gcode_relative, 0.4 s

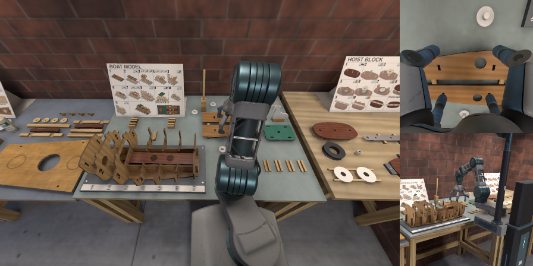R 577 3 43, 0 0 -100, 71 70 0, 135, tips 0 -77 158, 77 0 157, 0 77 158, -77 0 158. Base. Head 0 52. Camera 14 163 665, 62 0 -78, 0 -100 0

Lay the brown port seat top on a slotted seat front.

G91 G1 X0.5 Y0.6 Z-50.7 A-0.5 B0.0 C-0.5 S135.7
